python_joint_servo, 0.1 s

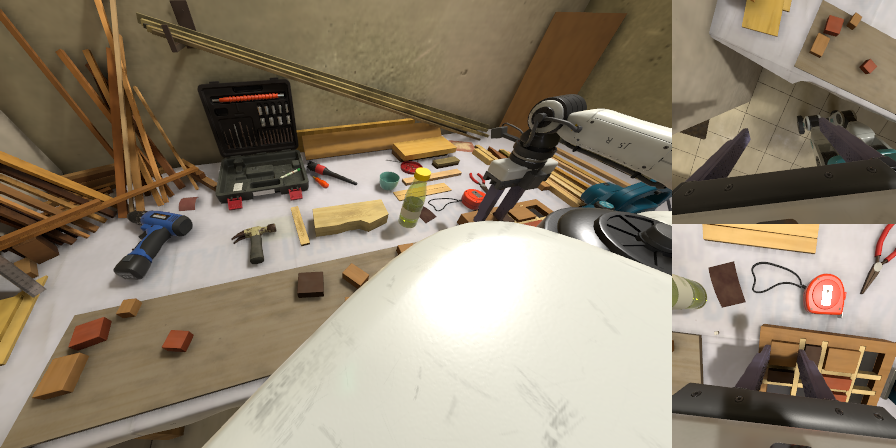R joints 92 130 -91 103 -92 91 6, 121 -648 51, -1 0 -100, -55 -84 1, 49. L joints 115 74 -83 120 113 -112 51, 330 330 226, 1 0 -100, 0 -100 0, 128. Torso joints 360. Base. Camera 125 -59 461, 48 -51 -71, -73 -68 0
right.servo_j([1.601, 2.264, -1.593, 1.790, -1.599, 1.588, 0.104])
right.gripper.move(0.049)
left.servo_j([2.015, 1.290, -1.454, 2.099, 1.972, -1.961, 0.896])
left.gripper.move(0.128)
torso.move(0.360)
base.move(0.000, 0.000, 0.000)

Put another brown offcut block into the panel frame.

right.servo_j([1.595, 2.266, -1.564, 1.789, -1.582, 1.607, 0.101])
right.gripper.move(0.064)
left.servo_j([2.015, 1.291, -1.454, 2.099, 1.972, -1.961, 0.894])
